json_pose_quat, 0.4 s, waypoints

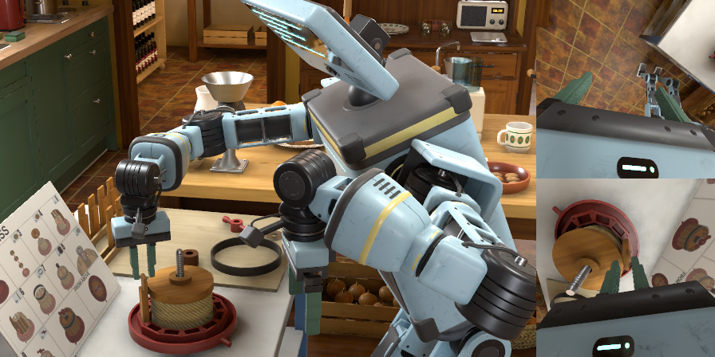R 540 -58 147, 0 0 -100, 99 17 0, 21. L 306 411 310, 0 0 -100, 0 -100 0, 110. Base. Camera 546 1473 944, -16 -92 -37, -98 17 0
{"right": {"position": [0.540, -0.058, 0.147], "rotation": [0.003, 0.645, 0.764, 0.000], "gripper": 0.021}, "left": {"position": [0.306, 0.411, 0.310], "rotation": [0.001, 1.000, 0.000, -0.002], "gripper": 0.110}, "base": [0.000, 0.000, 0.000]}

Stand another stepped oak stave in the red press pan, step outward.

{"right": {"position": [0.549, -0.107, 0.174], "rotation": [-0.001, 0.802, 0.597, 0.000], "gripper": 0.030}}
